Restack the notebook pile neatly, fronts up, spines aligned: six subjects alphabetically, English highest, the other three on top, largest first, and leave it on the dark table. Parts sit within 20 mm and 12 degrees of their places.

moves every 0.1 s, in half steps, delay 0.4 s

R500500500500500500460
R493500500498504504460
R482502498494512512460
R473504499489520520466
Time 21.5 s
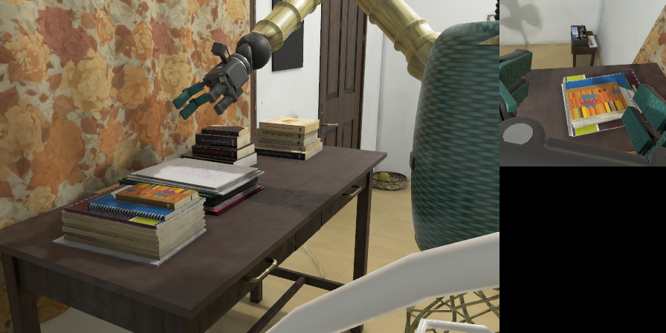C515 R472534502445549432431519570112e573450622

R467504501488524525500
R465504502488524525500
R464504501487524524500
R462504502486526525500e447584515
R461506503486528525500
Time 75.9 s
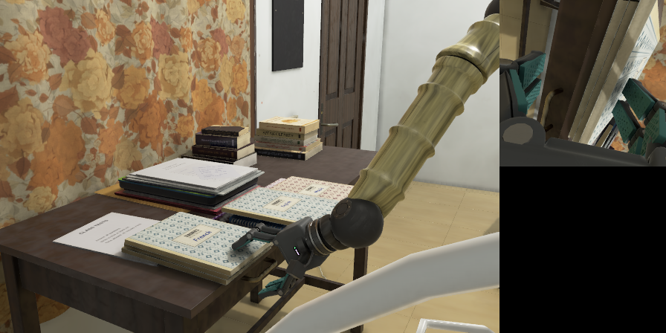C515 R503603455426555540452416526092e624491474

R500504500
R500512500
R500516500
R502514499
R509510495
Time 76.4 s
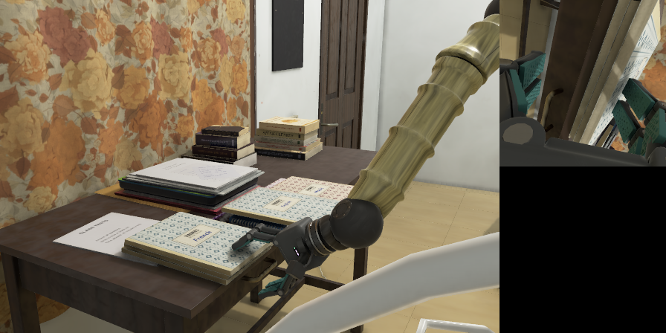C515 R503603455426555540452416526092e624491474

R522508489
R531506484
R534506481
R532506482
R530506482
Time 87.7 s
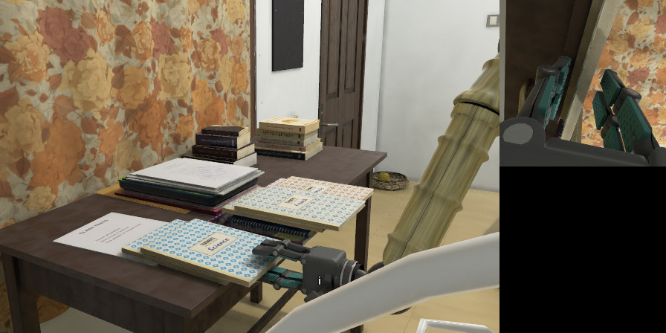C515 R509599452413501549499400501040e624503457

hold
hold
R500496500
R500480500503500501500
R500464500503500503500
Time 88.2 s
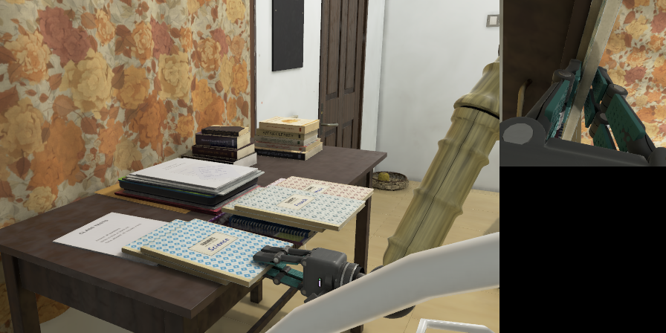C515 R509599452413500549500400501010e624503457

R502470499
hold
R500496500
R498498501501500504500
R501492504
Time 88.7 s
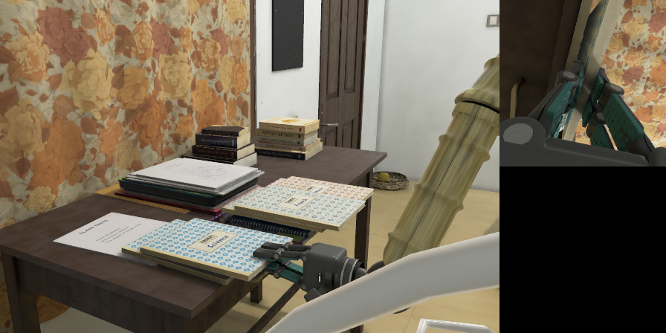C515 R509595452413500549500400500010e625500457

R512472517
R521448535501500504500
R529430552e521424521
R532424563e525416528
R537426570e527416533
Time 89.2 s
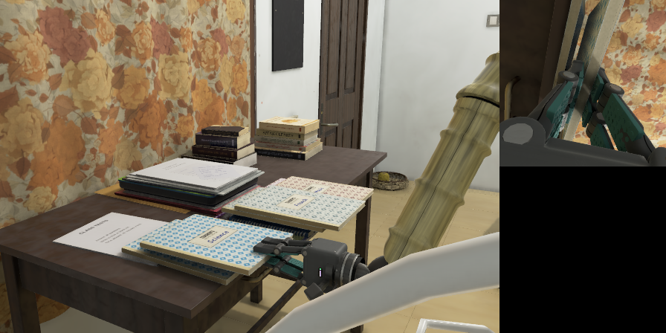C515 R510593453413499549501400500010e626497458

R542436575
R544446581
R545454584
R547466590503500501500
R549476590
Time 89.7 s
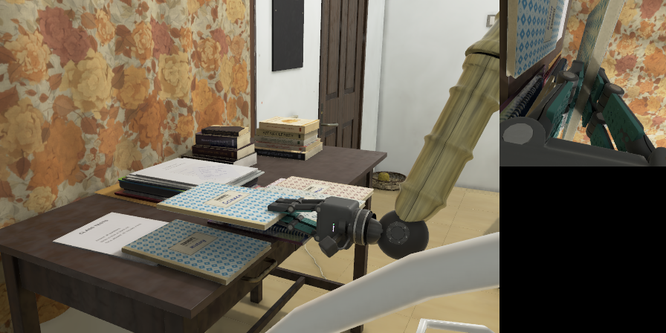C515 R519575468412499548501400500010e632475466

R550486593e516466545
R552492593e514472544
R552496593e510478547
R551496595e509480550
R552500593e510484551
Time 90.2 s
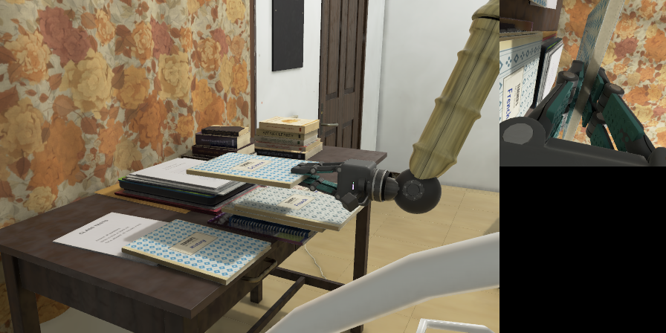C515 R532566492412499548501400499010e638460480

R551500591501500504500e509484550
R552498593e510486553
R550498593e509488556
R550498593e511490555
R552498593e511490557
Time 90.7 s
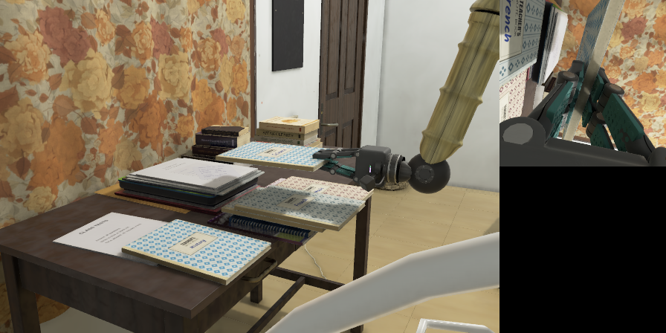C515 R546566518412499548501400499010e642455495

R552500593e511492557
R551500591e511496555
R551508591501500502500e510502558
R549514591e506510559
R548526588e498522559
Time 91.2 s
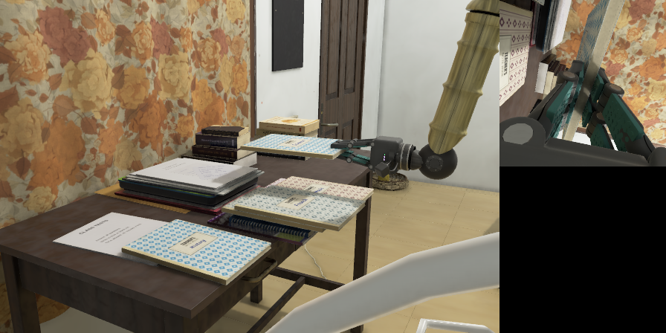C515 R560566543412498547502400499010e645452511

R547536584e491532559
R543550579e482546558
R541560571e476558558
R537572566e472570557
R533578559e470576553
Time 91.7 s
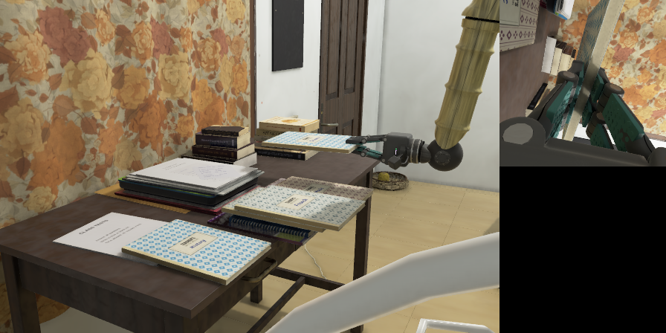C515 R574571568411499546501400500010e647456528

R527576552e472576546
R517568543
R504556526
R493544513502500499526
R493524504
